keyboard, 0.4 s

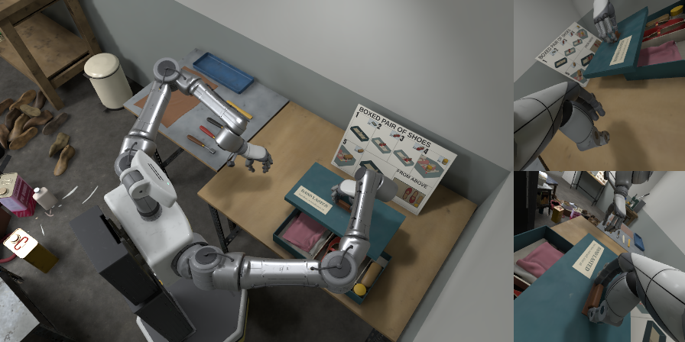R 274 1356 725, 1 100 0, -77 1 64, 49, tips 13 17 134, 26 81 136, 6 84 135, -11 75 131. L -52 1370 900, 0 100 1, -100 0 -9, 30, tips 15 -28 134, 25 -74 135, 6 -73 135, -12 -75 131. Base. Camera 1493, -4 84 55, 100 4 0

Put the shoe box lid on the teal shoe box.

R> a34 f1 s84 x15
